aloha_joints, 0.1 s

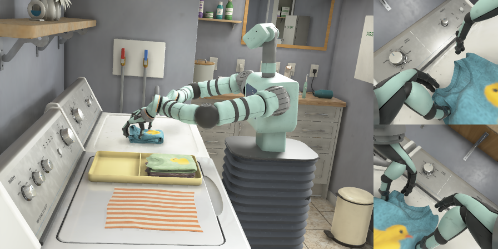R joints 66 44 -63 105 40 -77 107, 587 -68 32, 36 20 -91, 93 0 37, 76, tips 12 -5 104, 18 84 105, 3 83 105. L joints 77 39 -69 84 66 -63 80, 613 37 11, 6 -21 -98, -98 18 -10, 43, tips 13 -11 104, 18 -67 105, 3 -68 105. Torso joints 270. Base. Camera 566 1735 529, -10 -96 -26, -99 9 8
[1.343, 0.681, -1.196, 1.474, 1.156, -1.096, 1.402, 0.54, 0.013, -0.011, 0.104, 0.018, -0.067, 0.105, 0.003, -0.068, 0.105, 1.155, 0.775, -1.094, 1.834, 0.698, -1.349, 1.861, 0.95, 0.012, -0.005, 0.104, 0.018, 0.084, 0.105, 0.003, 0.083, 0.105, 0.270, 0.000, 0.000, 0.000]

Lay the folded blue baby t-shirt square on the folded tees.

[1.347, 0.681, -1.195, 1.474, 1.160, -1.100, 1.403, 0.56, 0.013, -0.010, 0.104, 0.018, -0.067, 0.105, 0.003, -0.069, 0.105, 1.163, 0.782, -1.094, 1.833, 0.718, -1.341, 1.845, 0.88, 0.013, -0.001, 0.104, 0.018, 0.080, 0.105, 0.003, 0.079, 0.105, 0.270, 0.000, 0.000, 0.000]
